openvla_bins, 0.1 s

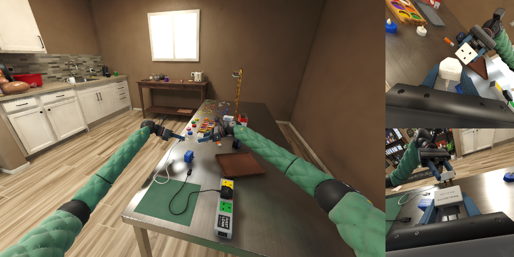R 49 60 928, -91 30 29, 17 -36 92, 54. L -70 58 944, 89 32 32, 33 3 -94, 49. Camera 550, 0 -90 -43

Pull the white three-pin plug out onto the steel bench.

128 128 128 128 128 128 104 130 131 128 140 133 134 90
